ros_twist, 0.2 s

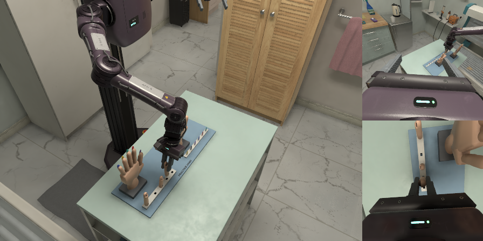R 547 -414 108, -1 -34 -94, -100 3 -1, 17. L 416 217 518, 64 -65 -41, -69 -72 5, 110. Base. Camera 968 -987 1107, -36 60 -71, 86 52 0

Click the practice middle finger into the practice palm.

right_twist: {linear: {x: 0.002, y: 0.048, z: 0.060}, angular: {x: 0.00, y: 0.00, z: 0.00}}
right_gripper: {position: 0.000}
left_twist: {linear: {x: 0.000, y: 0.000, z: 0.000}, angular: {x: 0.00, y: 0.00, z: 0.00}}
left_gripper: {position: 0.110}
cmd_vel: {linear: {x: 0.000, y: 0.000}, angular: {z: 0.00}}
